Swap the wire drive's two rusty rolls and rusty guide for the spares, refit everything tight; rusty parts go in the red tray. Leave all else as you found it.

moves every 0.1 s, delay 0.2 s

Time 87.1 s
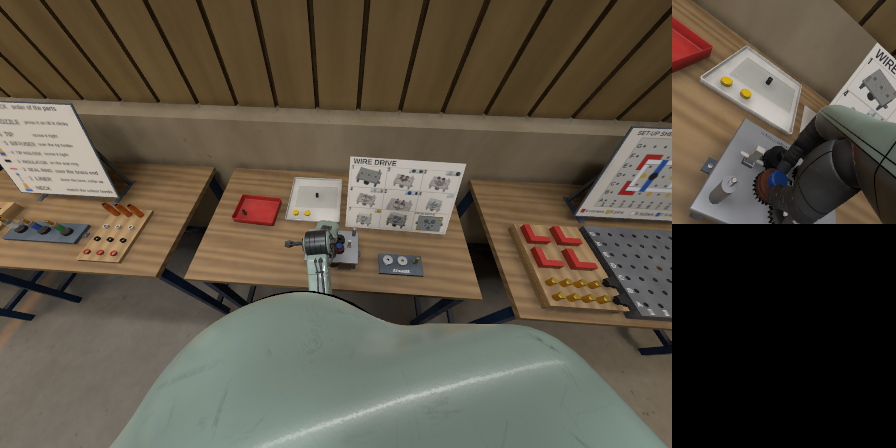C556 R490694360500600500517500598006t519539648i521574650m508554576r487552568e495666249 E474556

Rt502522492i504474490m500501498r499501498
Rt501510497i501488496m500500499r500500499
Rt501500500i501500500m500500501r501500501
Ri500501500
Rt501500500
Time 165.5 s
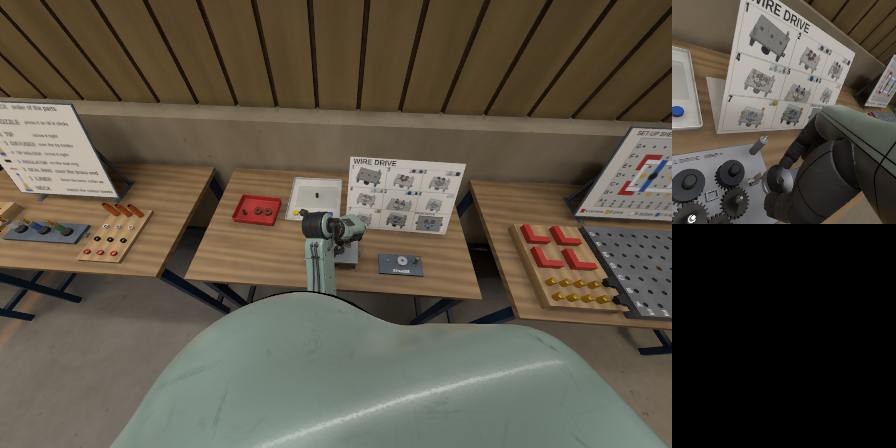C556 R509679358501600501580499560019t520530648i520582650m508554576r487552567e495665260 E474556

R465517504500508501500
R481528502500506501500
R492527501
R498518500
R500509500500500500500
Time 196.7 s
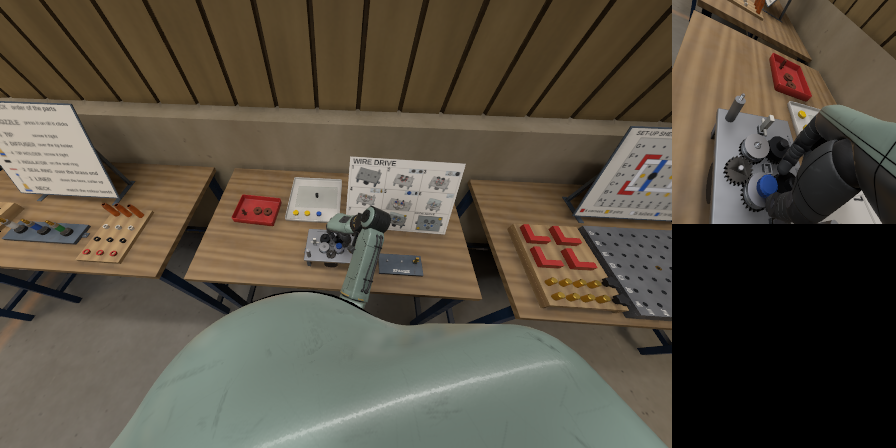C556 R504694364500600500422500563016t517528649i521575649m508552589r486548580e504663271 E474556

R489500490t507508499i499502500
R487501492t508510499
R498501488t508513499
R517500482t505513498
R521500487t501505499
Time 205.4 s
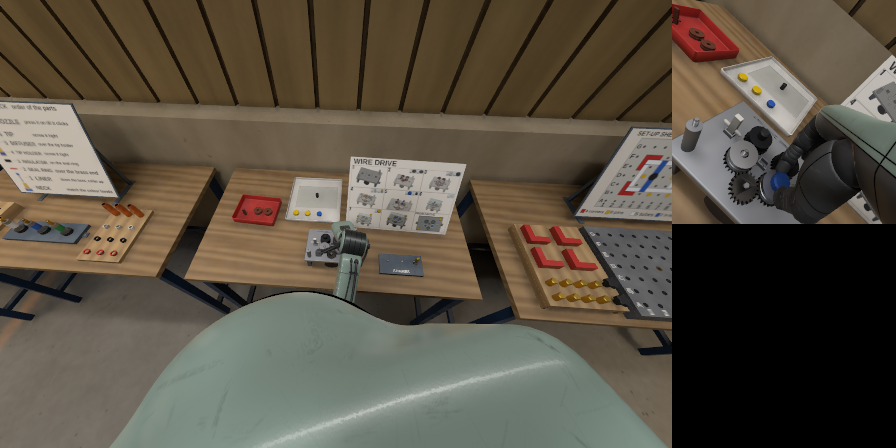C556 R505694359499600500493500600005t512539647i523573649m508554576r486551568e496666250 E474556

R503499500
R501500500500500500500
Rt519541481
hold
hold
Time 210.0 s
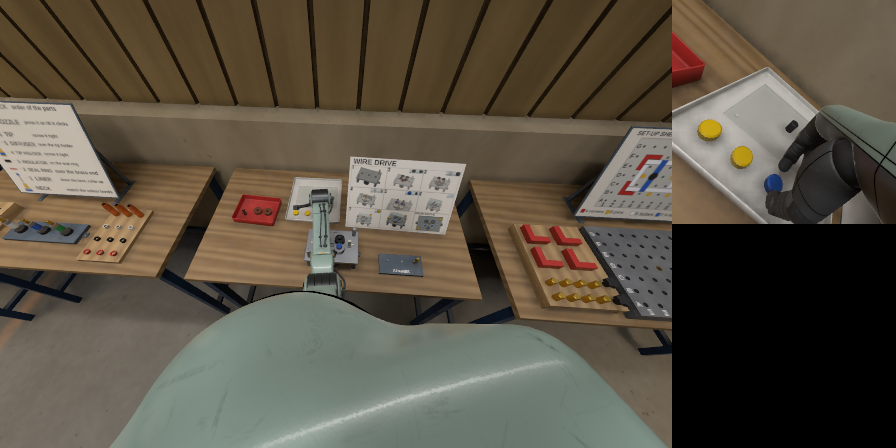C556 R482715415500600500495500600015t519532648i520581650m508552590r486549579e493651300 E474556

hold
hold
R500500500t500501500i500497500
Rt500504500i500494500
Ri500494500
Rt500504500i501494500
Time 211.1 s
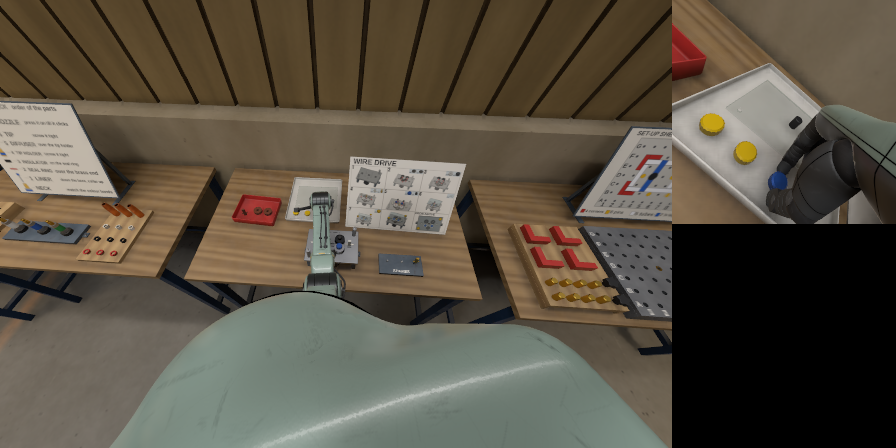C556 R482717415500600500495500600009t519535649i521573650m508552589r486549579e493651300 E474556

Rm500500496r500500497
Rm500500496r500500497
Rm500500496r500501497
hold
R500498500t502513497m500500496r500501497
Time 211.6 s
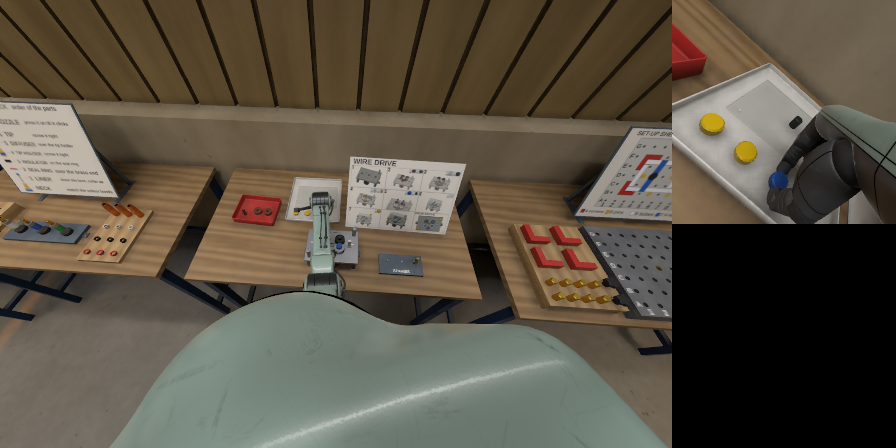C556 R482717415500600500495500600007t519536648i521573650m508552582r486549573e493651300 E474556

R500492500
R500484499500499500500m500500497r500501497
R501474492500493500500m500501498r500501497
R503466484500486500500
R504464474499482500500
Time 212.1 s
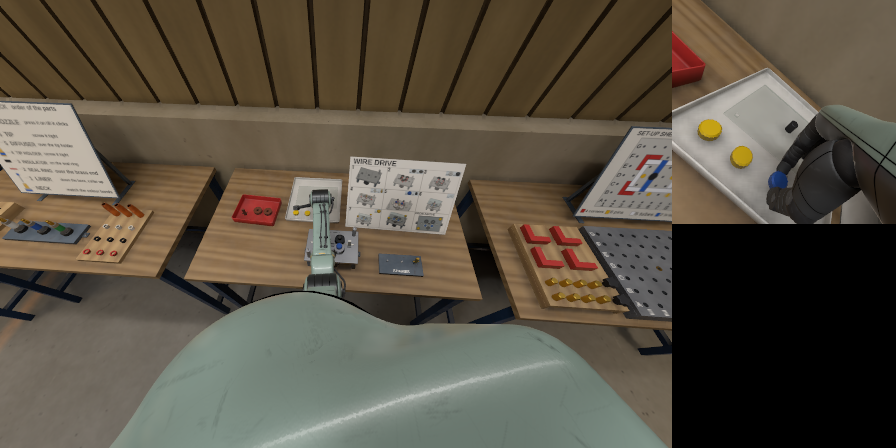C556 R482711415500600501493499600007t520536648i521573650m508552578r486550569e493651299 E474556

R505465466499480500500m500501499r500501499
R506468461499479500500
R507470459499478500500
R507473457498478501500
R507475456498479501500
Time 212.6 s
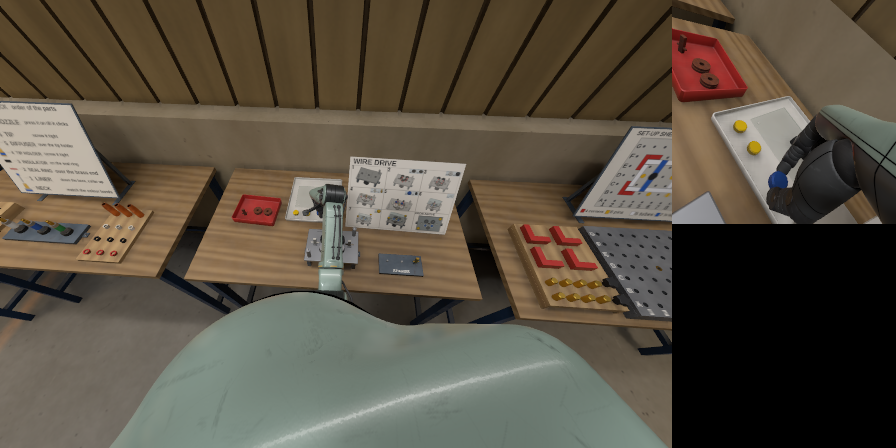C556 R484693398501600502459499591008t520536648i521573650m508554576r486552567e497657290 E474556

R507477455498479500500
R507481453498478500500
R507487452498478500500
R507495453498479500500
R506511466498483500500
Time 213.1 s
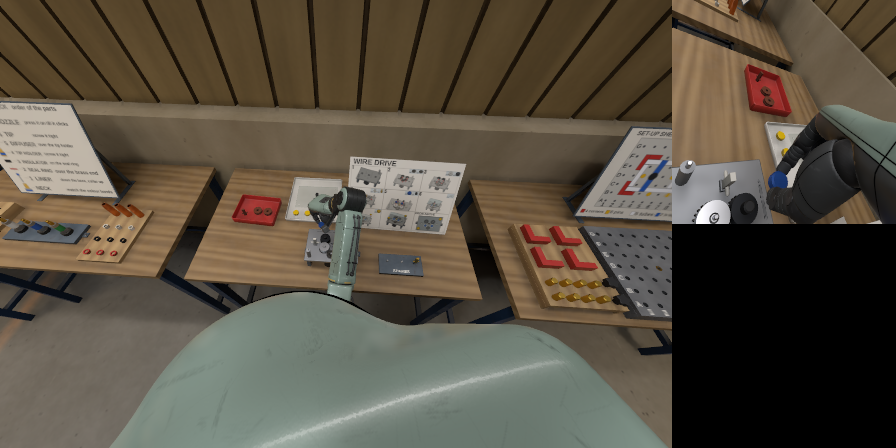C556 R488680373500600502426499568008t520536648i521573650m508554576r486552567e501660280 E474556

R503526481498488500500
R501527492498493500500
R500519498
R500510500
hold
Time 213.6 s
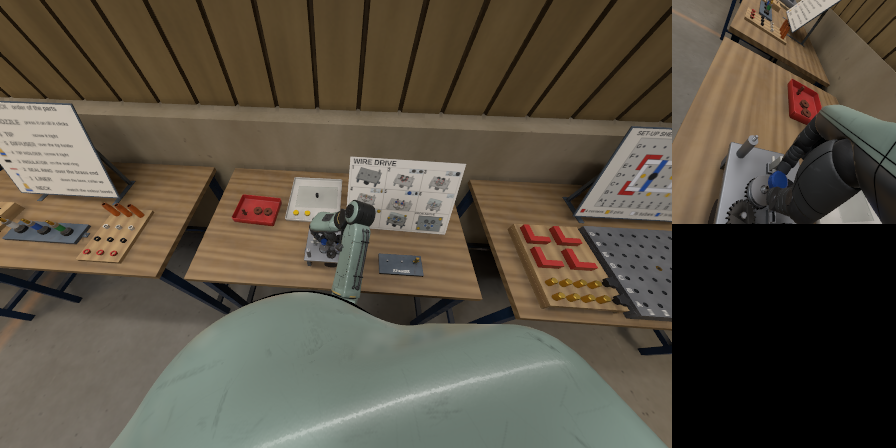C556 R490688360500600501413500549008t520536648i521573650m508554576r486552567e501663272 E474556

hold
R500504500
R500508501
R499510501
R499509500500502500500
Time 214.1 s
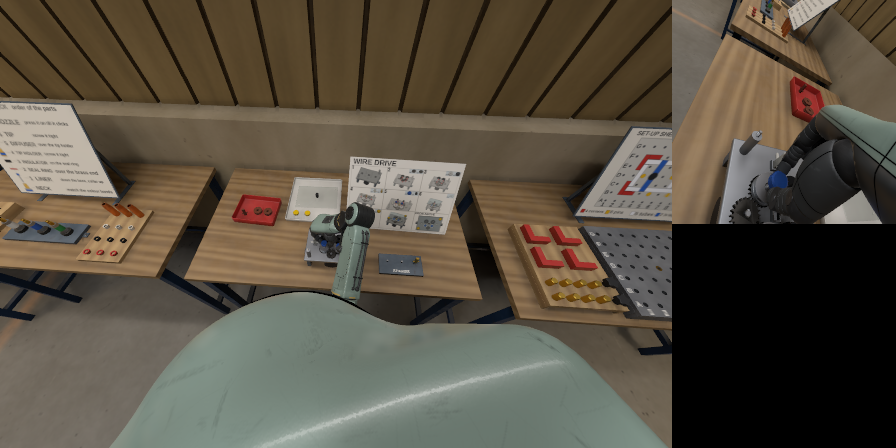C556 R490691360500600500413500549008t520536648i521573650m508554576r486552567e501663271 E474556

R500505500500512500500
R501501500500523500500
R501501499500531500500
R501501499501535500500
R501500499501536500500
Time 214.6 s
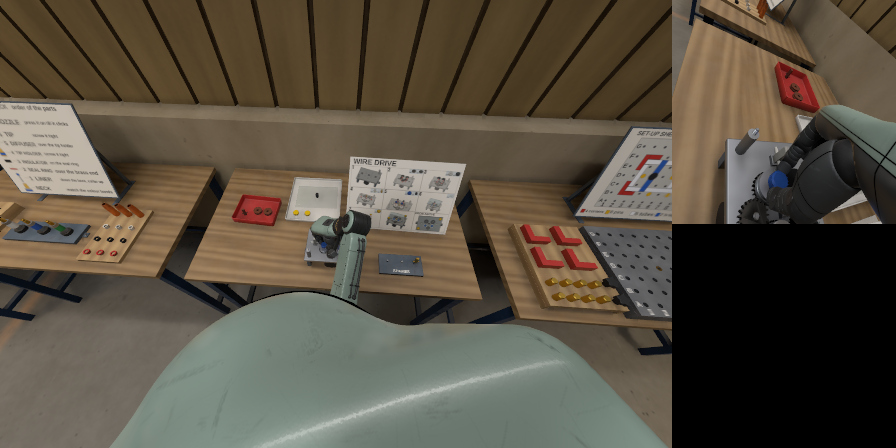C556 R490694361500600500427500568008t520536648i521573650m508554576r486552567e500664266 E474556

R500500499501535500500
R500501499501533500500
R500501500500532500500
R500500500500531499500
R500501499500531499500
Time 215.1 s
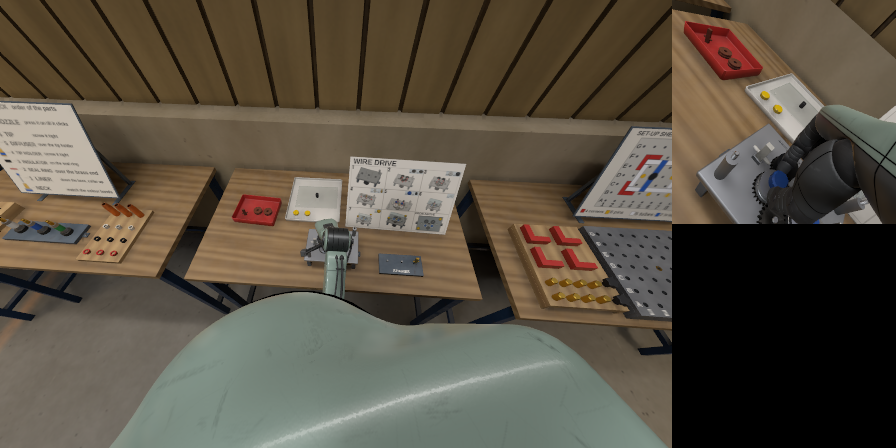C556 R490694361499600500484500599008t519537648i521574650m508554576r486552567e496666251 E474556

R500501499500531500500
R500500499500531500500
R500500499500532499500
R500500499500533499500
R500499499500534500500
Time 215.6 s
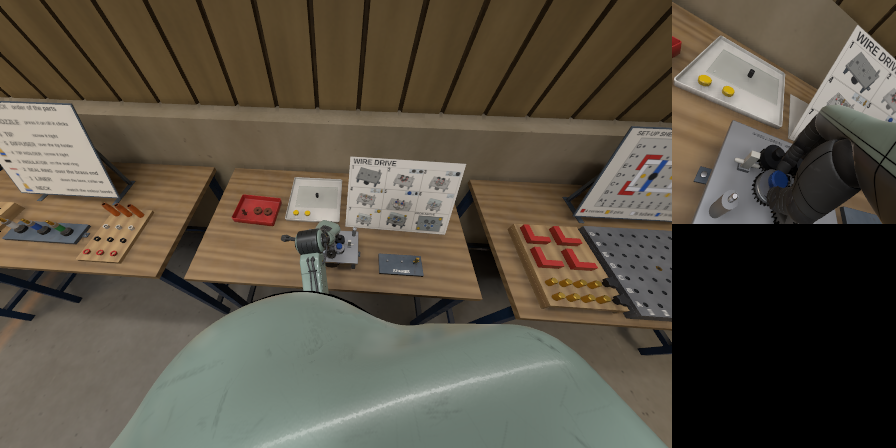C556 R490694360499600500543500590008t519537648i521574650m508554576r486552567e495666250 E474556

R500498499500536500500
R500498499499529500500
R500498500499515499500
hold
R500498500500500500500
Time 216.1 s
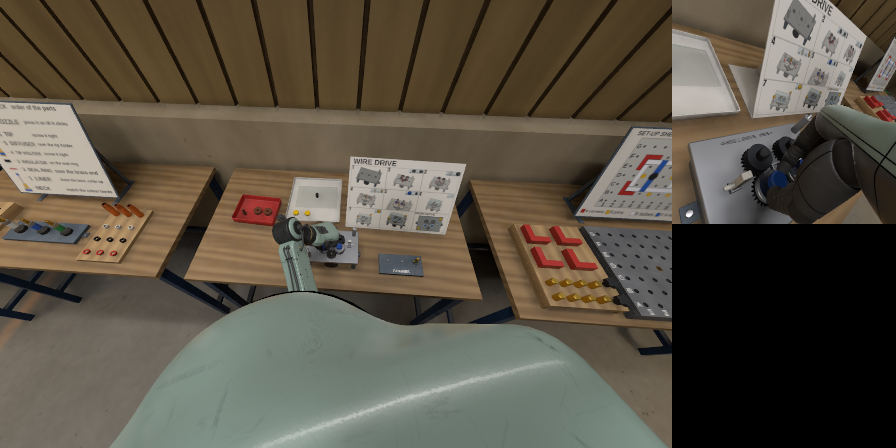C556 R491694360500600500586500552008t520536648i521574650m508554576r486552567e491665261 E474556

hold
R500500499500500500500
hold
hold
hold
hold
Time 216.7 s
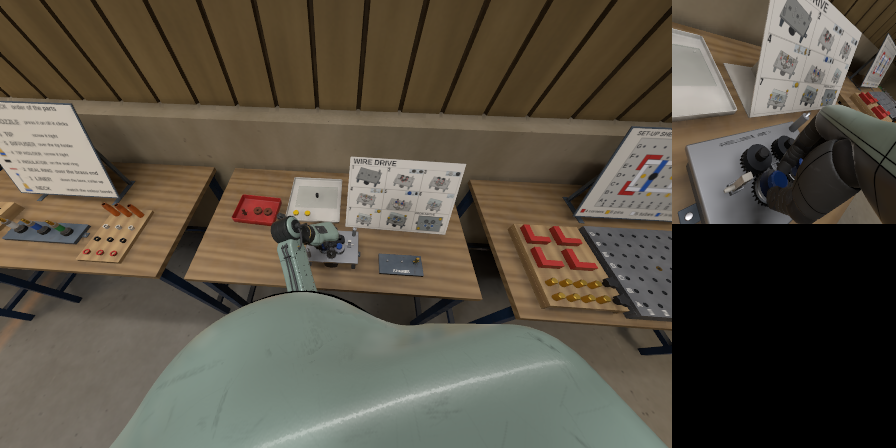C556 R490694360500600500586500551009t520536648i521575650m508554576r486552567e491665263 E474556

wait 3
Rt500510497i501490497
Rt500503499i500497499
Rt500499500i500501500
hold
Rt500499500
R500500500t500499500i500501500
Rt500498500
hold
R499500500t500499500
R492500499t500501500
R487500498
R491500495
R498500492i501493498
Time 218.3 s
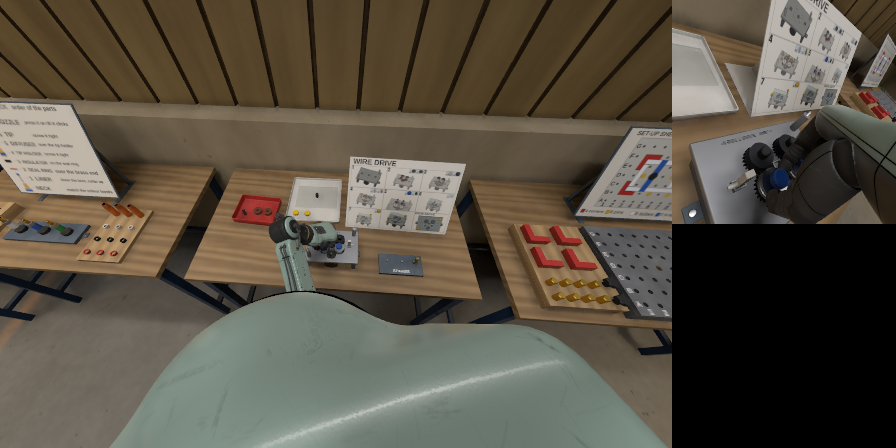C556 R488694360501600500586499550015t520534648i520581651m508554576r486552567e490665263 E474556

R501501488499499501500i501489498
R503501488i501487497
R514500499i502485497
R523500512500500500500i502486497
R514500515
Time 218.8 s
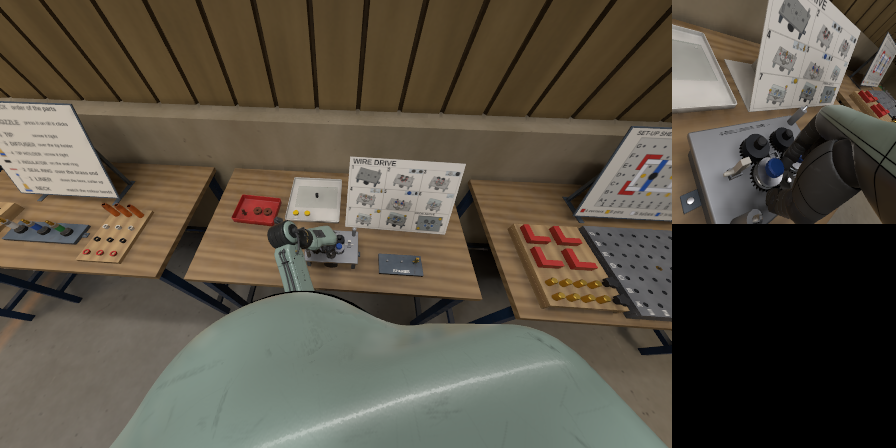C556 R491694357500600500586500551012t520534648i521577649m508554576r486552567e491665260 E474556

R499500511i499504501m500499505r500498505
R493500509i499507502
R493500511t506506500m500499503
R496500513t508507499m500500501
R496501512t510510499i500501500
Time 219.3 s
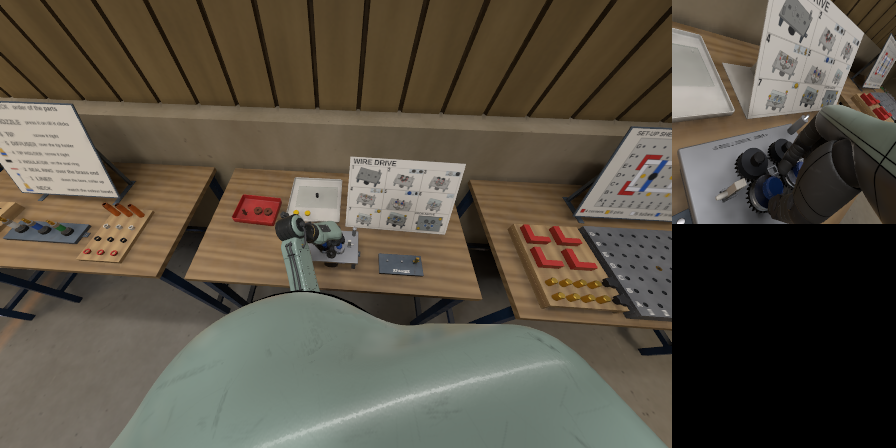C556 R493694362500600499586500551017t514528649i521577650m508553580r486550571e491664264 E474556

R486501501t508513498
R476500488t504512498
R485499485t499502500m500500503r500500502
R500500489t497496501m500499504r500499504
R507501489t496495501m500500505
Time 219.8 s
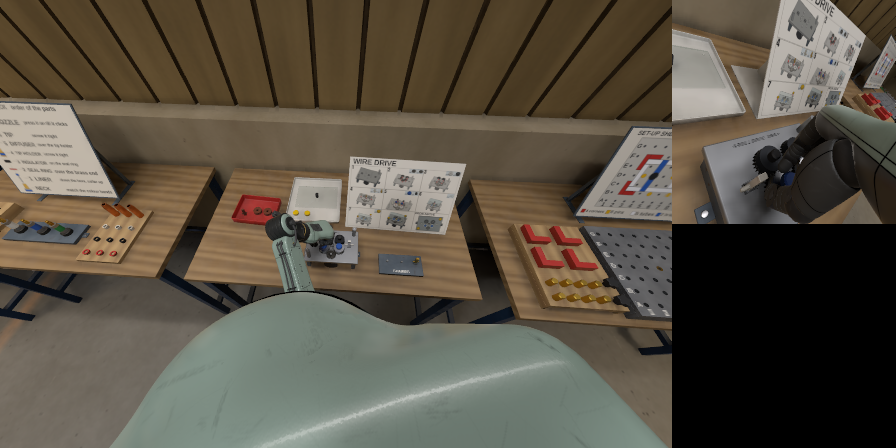C556 R485694361500600500586500551008t524539648i521580650m508553581r486550572e489664265 E474556

R508501487i499494499
R505501485i499491498
R504501486i499489498
R514501499i501488498
R523501513i501488498
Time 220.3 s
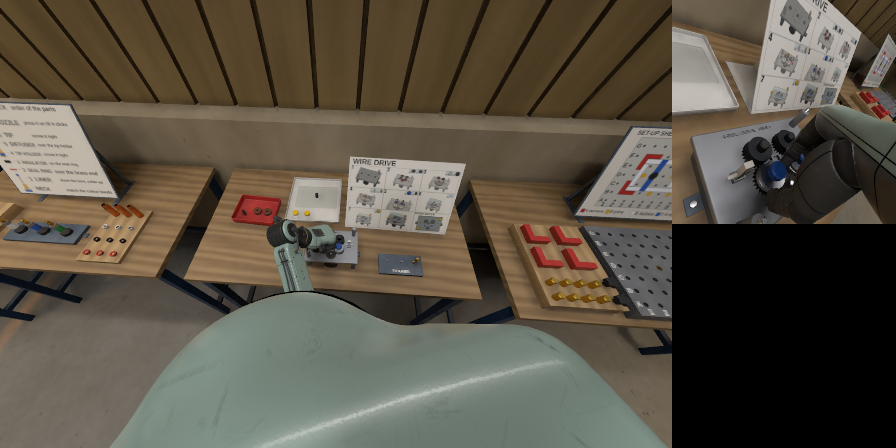C556 R488694356500600500586500551015t520534649i519585651m508552586r486549576e490665261 E474556

R515500515i500496499r500500501
R500500511i500503501m499500502r500500502
R493500509i499505501
R493500510t506506499
R495500513t507508499
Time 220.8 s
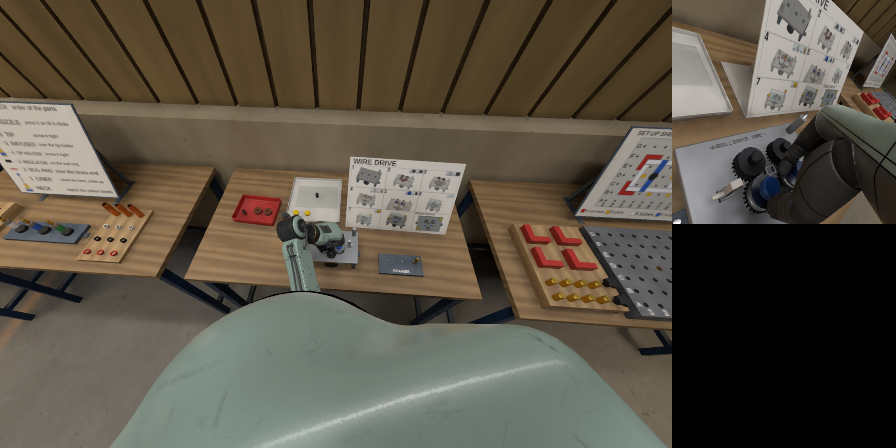C556 R493694361500600499586500551017t514528649i521577650m508552588r486549577e491664264 E474556

R496500513t508510499
R486500501t507512498
R477500488t504511498
R485499485t500502499r500500501
R499500489t497497501m500500501
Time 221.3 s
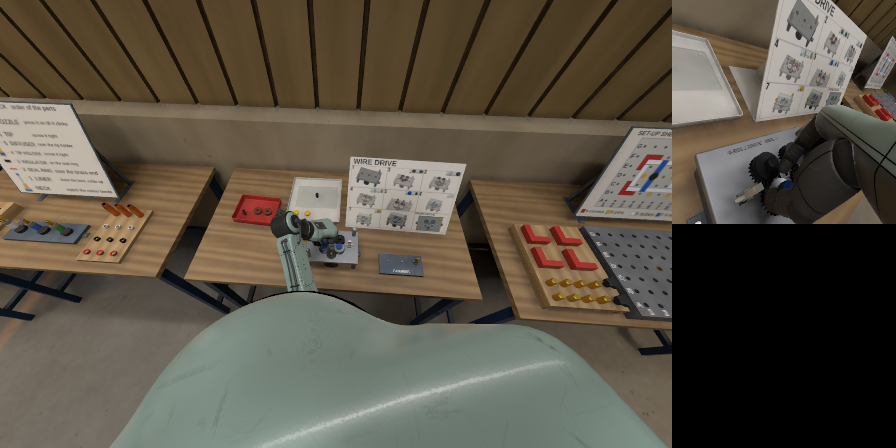C556 R487694363500600500586500551010t522536648i520578650m508553588r486549578e489664266 E474556

R507501489t497496501
R508501487t498497501i500494499
R505501485i500491498
R504501486i500489498
R514501499i500488498
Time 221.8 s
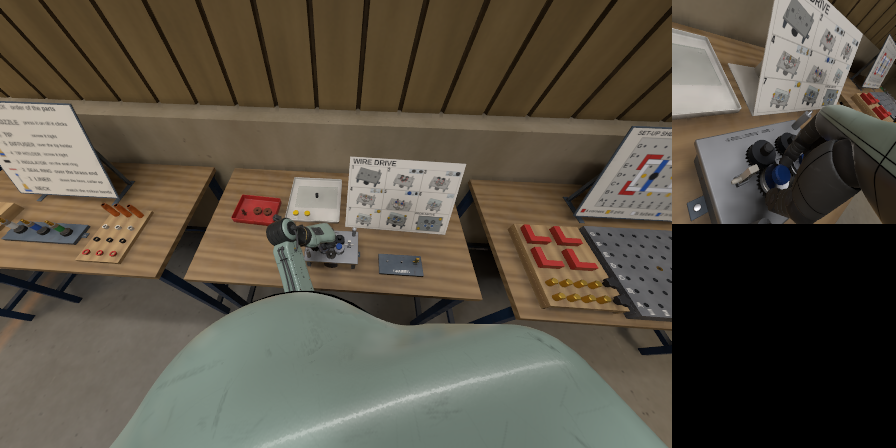C556 R487694357500600501586500551016t520534649i520586651m508553589r486549578e490665261 E474556

R523500513i501489498
R515500515i500496499
R500501510i500503501r500500501
R493500509
R493500511t505506499i499504501
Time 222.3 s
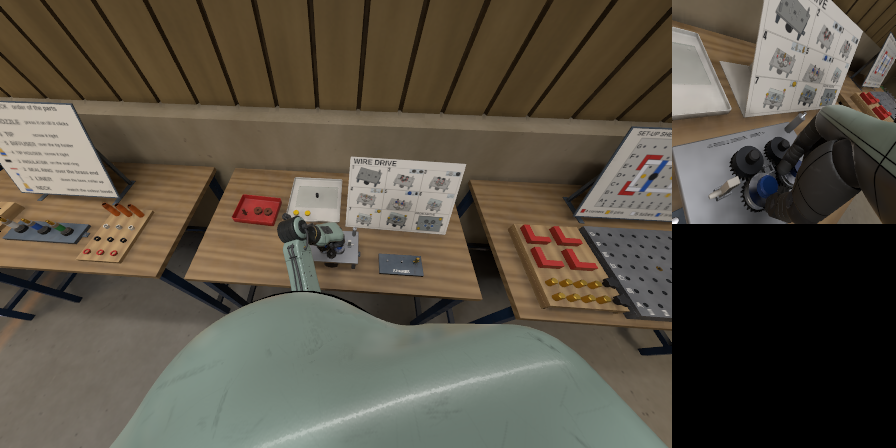C556 R494694360500600499586501551015t516529649i521574649m508553589r486549579e492665262 E474556

R495501513t506508499
R495500512t508510499
R486500501t507512498
R477500488t504511498
R485500485t500502500
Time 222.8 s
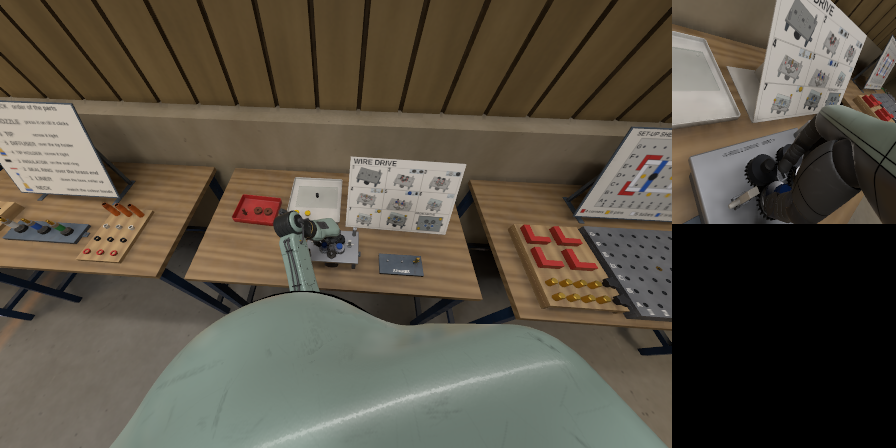C556 R491694364500600500586500551015t521532649i520578650m508553589r486549579e490664266 E474556

R500500489t498497501
R507501489t497496501i500496499
R508501487i500493498
R505501485t499498500i500491498
R504500487i500489498
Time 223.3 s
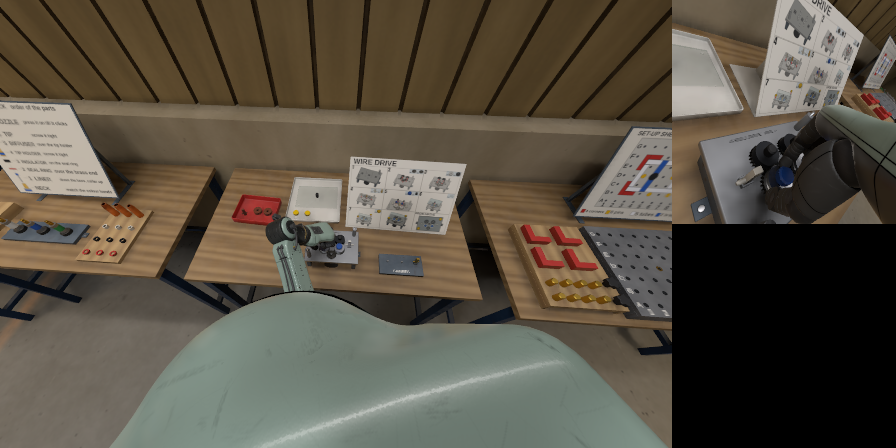C556 R487694358500600501586500551016t520535649i520586651m508553589r486549579e490665261 E474556

R513500500i500488498
R523500513i501488498
R515501515i500496499
R500501510i500503501
R493500509t502505499i499505501
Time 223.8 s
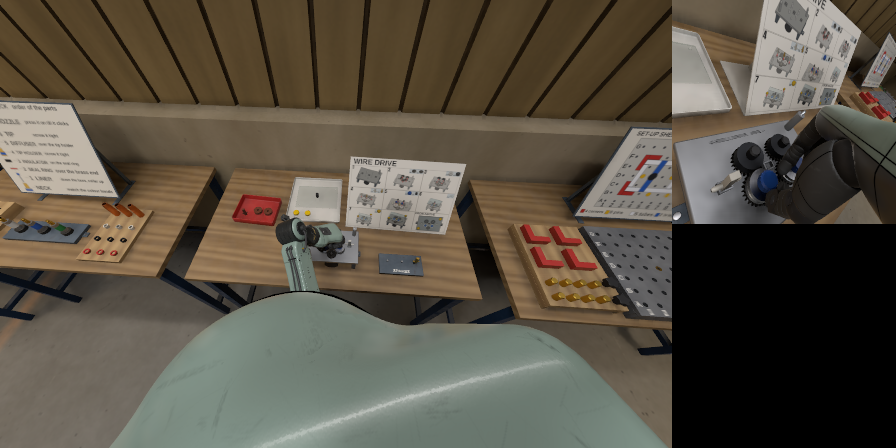C556 R495694359500600500586500551013t519531649i521574649m508553589r486549579e492665261 E474556

R493500511t505507500
R495500513t507508499
R496500512t508510499
R486500500t507513498i500501500
R477500487t503511498
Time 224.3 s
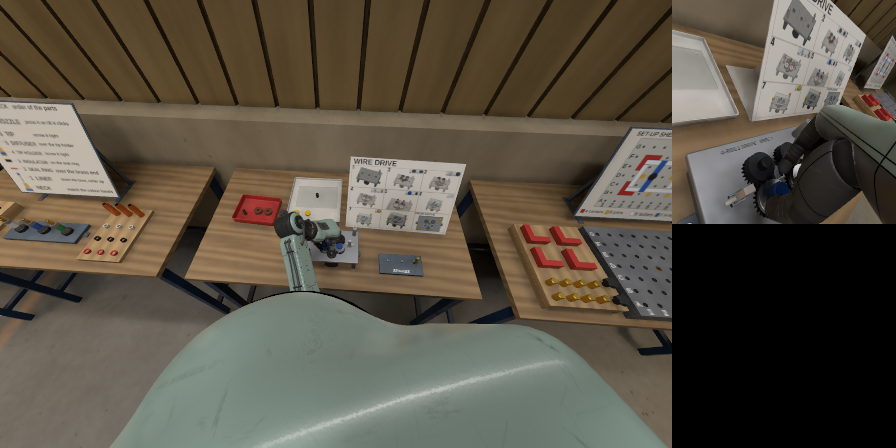C556 R492694364500600500586500551019t518527650i520578650m508553589r486549579e491664266 E474556

R485500485t499502500
R500500489t497496501
R507501490
R507501488i499493499
R504501488i499491498
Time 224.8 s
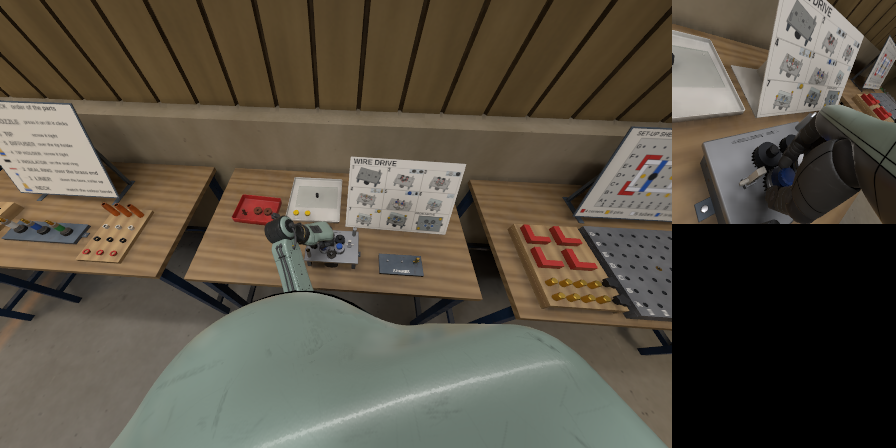C556 R487694360500600501586499551014t521536649i521585651m508553589r486549579e490664263 E474556

R503501490i500489498
R505501498i501487498
R508501506i501487498
R505501509i501489498
R500500508
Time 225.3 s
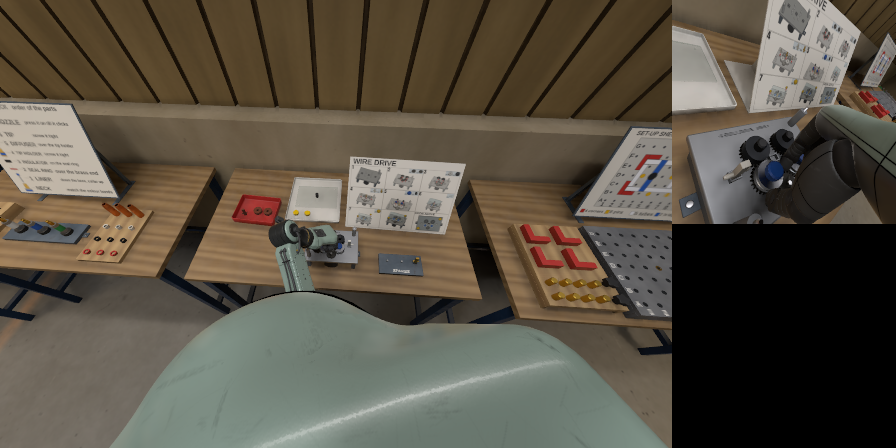C556 R490694357500600500586500551013t520534649i520580650m508553589r486549579e491665261 E474556

R498500505
R498500502i500496499
Ri500497499
Ri500498499
R499500501
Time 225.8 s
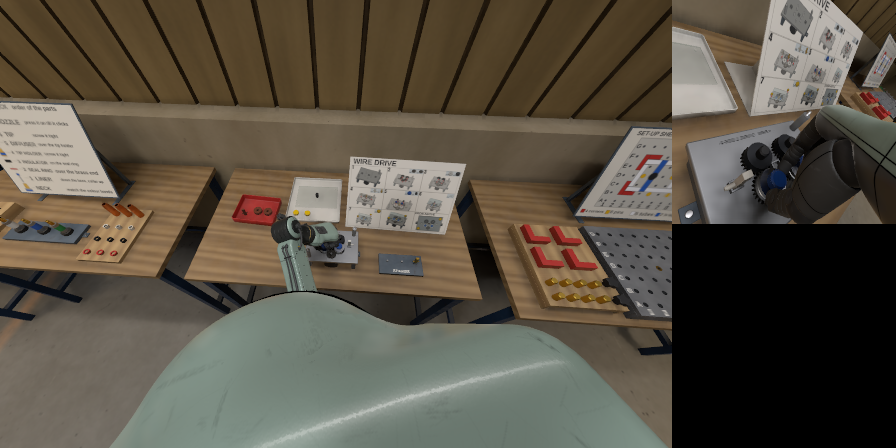C556 R490694360500600500586500551011t520534649i521576650m508553589r486549579e491665263 E474556

Ri499499499
R498499501
R492499500i499499500
R487499498i499499500
R492500495
R498501491
